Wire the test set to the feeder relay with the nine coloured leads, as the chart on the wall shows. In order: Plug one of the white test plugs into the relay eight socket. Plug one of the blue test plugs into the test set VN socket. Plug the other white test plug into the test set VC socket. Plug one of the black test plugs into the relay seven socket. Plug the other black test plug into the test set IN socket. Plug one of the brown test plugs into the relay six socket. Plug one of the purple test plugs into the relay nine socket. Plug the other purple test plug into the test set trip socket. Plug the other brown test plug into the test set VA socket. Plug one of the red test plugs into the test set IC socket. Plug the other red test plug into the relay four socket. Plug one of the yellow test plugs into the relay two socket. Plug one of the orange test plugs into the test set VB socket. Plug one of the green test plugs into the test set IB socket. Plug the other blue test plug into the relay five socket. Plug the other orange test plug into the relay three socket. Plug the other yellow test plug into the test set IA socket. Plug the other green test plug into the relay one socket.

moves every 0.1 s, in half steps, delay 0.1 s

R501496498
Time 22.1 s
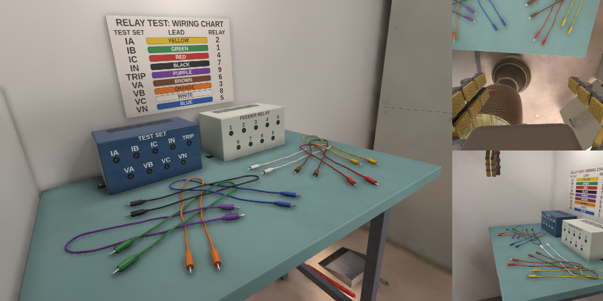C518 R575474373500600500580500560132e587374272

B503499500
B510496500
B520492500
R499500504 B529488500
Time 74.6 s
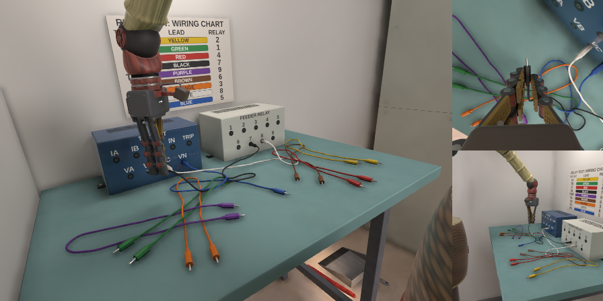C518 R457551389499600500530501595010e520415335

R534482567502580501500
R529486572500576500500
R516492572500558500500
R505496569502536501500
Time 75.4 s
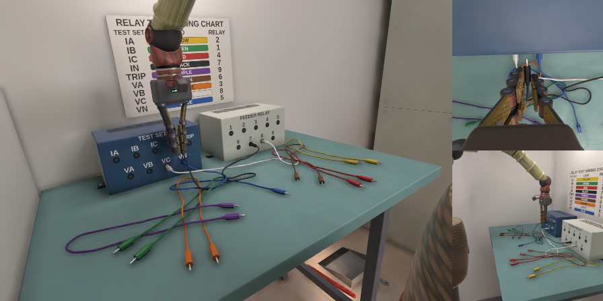C518 R464548413499600500585500552010e524420346

hold
hold
hold
R498498506
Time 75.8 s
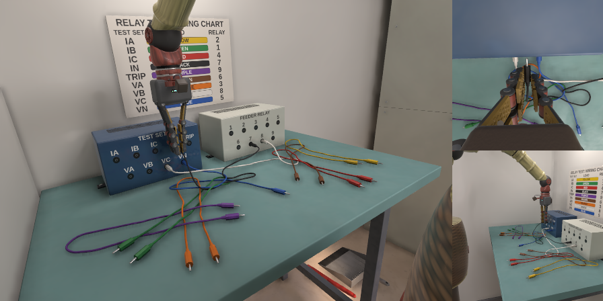C518 R463548414499600501585500553010e524421346

R496496509
R495496511
R497496510
R497496510
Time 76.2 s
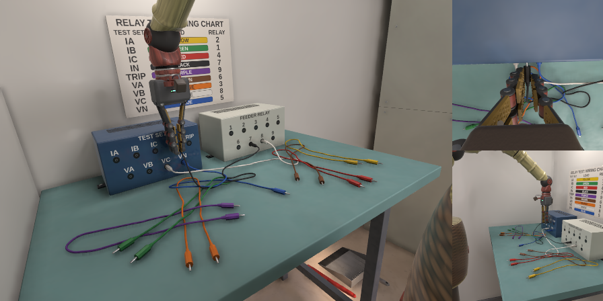C518 R463548415499600501585500553010e523422347

R496494509
R495492513
R494492517504502501500
R491492518
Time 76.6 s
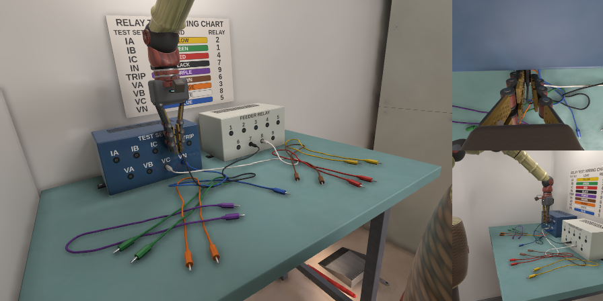C518 R461549417500600500585500553010e522424348

R492490516505500503500
R491490518
R491488518505500505500
hold
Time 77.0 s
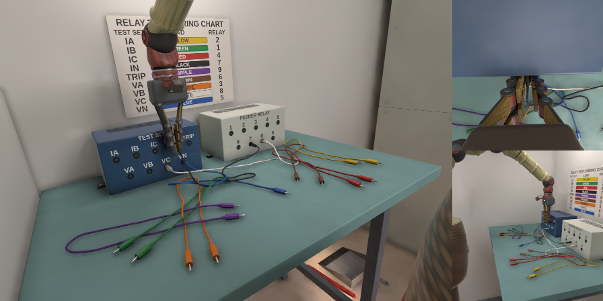C518 R460549419499600501585500553010e521425349

R495488513
R500490506502500501500
R504492501500500500500
R507494498501500498500
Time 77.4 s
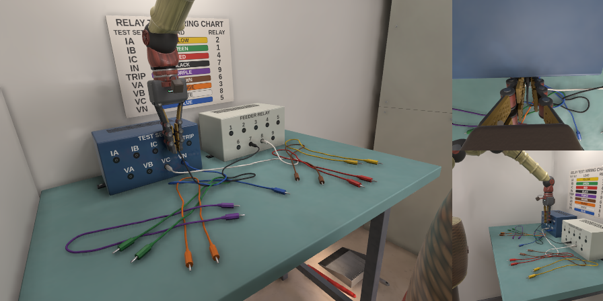C518 R460549419499600501585500553010e521426350

R507494496
R508494494498502499500
R507494496498502499500
hold
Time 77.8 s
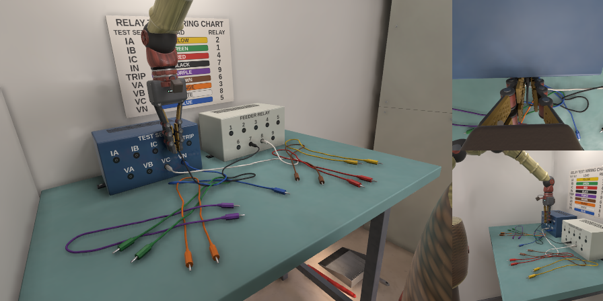C518 R460549419500600501585500553010e522425349

hold
R505496497500500500500
hold
hold
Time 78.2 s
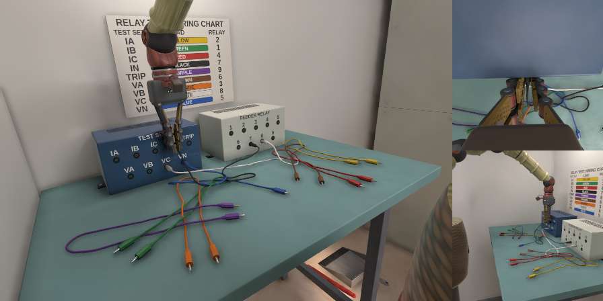C518 R460549419500600500585500553010e522425349

hold
R505496497500500500511
hold
hold
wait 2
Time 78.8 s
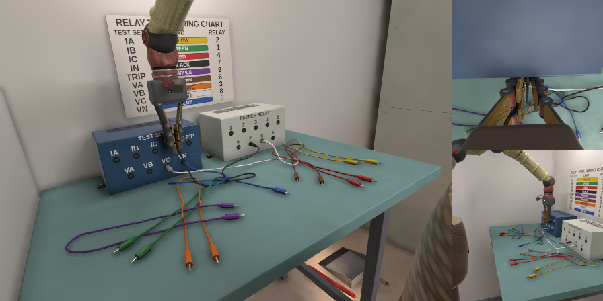C518 R460549419500600500585500553014e522425349

R502496499
R502496499
R508482494
R518466486500500500520
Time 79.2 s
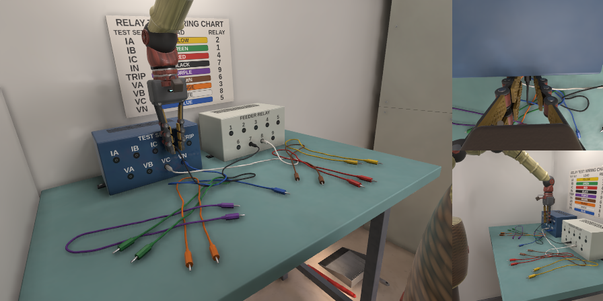C518 R460548418500600500585500553022e522425349

R547452479500490500500
R581452473500478500500
R604466475498456499500
R609484479498434499500
